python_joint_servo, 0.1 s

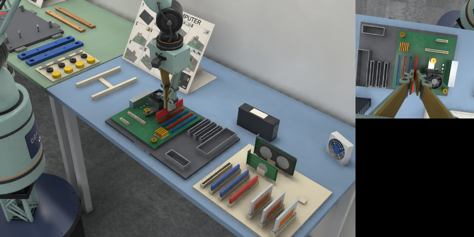R joints -1 30 120 0 30 -45, 664 7 865, 0 0 -100, -71 70 0, 6. Torso joints 20. Base. Camera 700 -1223 1744, 0 79 -61, 100 1 1
arm.servo_j([-0.010, 0.522, 2.101, 0.005, 0.522, -0.787])
arm.gripper.move(0.006)
torso.move(0.020)
base.move(0.000, 0.000, 0.000)

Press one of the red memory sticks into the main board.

arm.servo_j([-0.014, 0.528, 2.093, 0.005, 0.524, -0.791])
arm.gripper.move(0.000)
